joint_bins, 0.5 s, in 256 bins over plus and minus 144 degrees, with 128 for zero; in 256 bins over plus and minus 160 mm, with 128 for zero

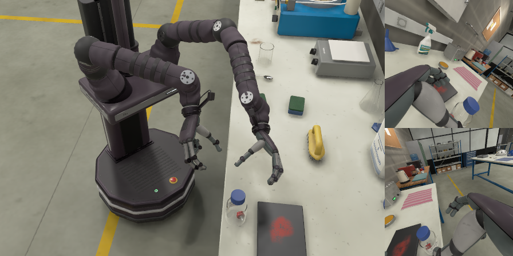R joints 7 37 36 80 84 -66 -37, 765 -141 235, 68 19 -71, 27 -96 0, 80, tips 15 -5 139, 24 89 141, 7 89 140, -9 32 70, -22 31 62. L joints 3 57 25 64 15 4 15, 858 -23 160, 27 -87 -42, -96 -29 0, 110, tips 15 21 139, 22 -105 140, 4 -105 141, -12 -105 136, -28 -107 120. Torso joints 527. Camera 1390 -688 1209, -56 43 -71, 61 79 -1

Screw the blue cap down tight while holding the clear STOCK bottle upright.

done
